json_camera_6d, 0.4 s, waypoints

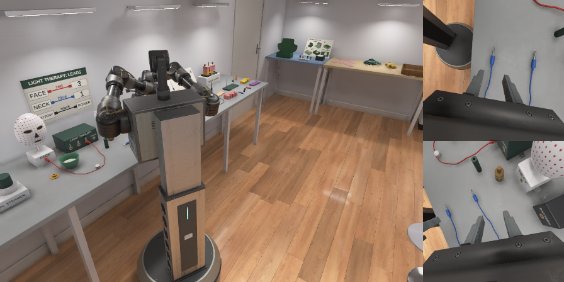R -546 -201 1820, -36 92 17, -66 -38 65, 42. L -425 -56 1695, -22 94 25, -76 -32 57, 42. Base. Camera 909, 1 -87 -49
{"right": {"position": [-0.546, -0.201, 1.820], "rotation": [-0.661, -0.125, -0.740, -0.658, -0.377, 0.652], "gripper": 0.042}, "left": {"position": [-0.425, -0.056, 1.695], "rotation": [-0.616, 0.068, -0.785, -0.758, -0.323, 0.566], "gripper": 0.042}, "base": [0.000, 0.000, 0.000]}

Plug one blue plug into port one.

{"right": {"position": [-0.548, -0.199, 1.821], "rotation": [-0.652, -0.126, -0.747, -0.666, -0.375, 0.645], "gripper": 0.042}, "left": {"position": [-0.446, 0.046, 1.716], "rotation": [-0.542, 0.079, -0.836, -0.814, -0.296, 0.499], "gripper": 0.042}, "base": [0.000, 0.000, 0.000]}
